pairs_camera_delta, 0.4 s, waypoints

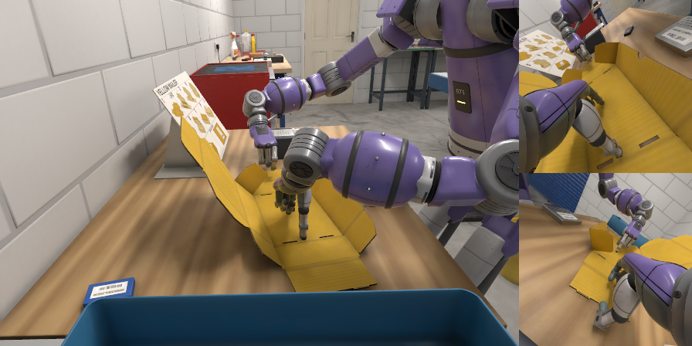R 33 -8 1022, 8 97 22, 19 20 -96, 29, tips 16 17 107, 16 78 107, 6 44 74, -10 40 66. L 79 104 750, 3 92 40, 22 38 -90, 62, tips 15 6 124, 15 -98 126, 7 -44 74, -10 -40 66. Base. Camera 1210, -4 -92 -39

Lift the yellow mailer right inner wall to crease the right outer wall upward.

R: position x=+4 y=+15 z=-1 rotation rx=-0.9 ry=+0.4 rz=-0.2 grip=+1 thumb thumb_x=+0 thumb_y=+0 thumb_z=-1 index index_x=+0 index_y=+0 index_z=+0 middle middle_x=+1 middle_y=+0 middle_z=+0 ring ring_x=+0 ring_y=+0 ring_z=-1 | L: position x=+4 y=+16 z=+6 rotation rx=-0.1 ry=+0.2 rz=-0.7 grip=-15 thumb thumb_x=+3 thumb_y=-18 thumb_z=+2 index index_x=+1 index_y=+10 index_z=+1 middle middle_x=+0 middle_y=+0 middle_z=+0 ring ring_x=+0 ring_y=+0 ring_z=-1 | base forward=+0 left=+0 turn_left=+0.0
